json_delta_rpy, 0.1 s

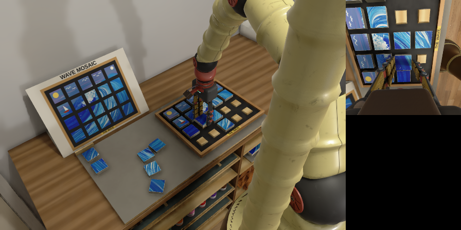R 619 -22 74, 0 0 -100, -95 -32 0, 50. Base. Camera -160 341 940, 68 -20 -70, -33 -94 -5

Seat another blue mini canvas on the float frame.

{"arm": {"position": {"x": 0.8, "y": 0.2, "z": -4.3}, "grip": 0.35}}
